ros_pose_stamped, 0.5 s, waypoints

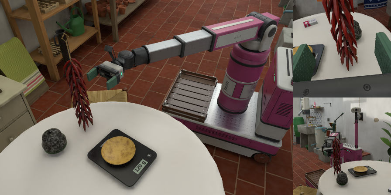R 526 847 935, 18 98 0, 98 -18 1, 94. Camera 60 1486 1533, 28 -69 -67, -93 -38 1
pose: {position: {x: 0.5263, y: 0.8470, z: 0.9352}, orientation: {x: -0.541, y: -0.456, z: -0.543, w: 0.452}}
gripper: {position: 0.0939}

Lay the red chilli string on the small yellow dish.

pose: {position: {x: 0.5455, y: 0.9666, z: 0.9351}, orientation: {x: -0.544, y: -0.456, z: -0.540, w: 0.452}}
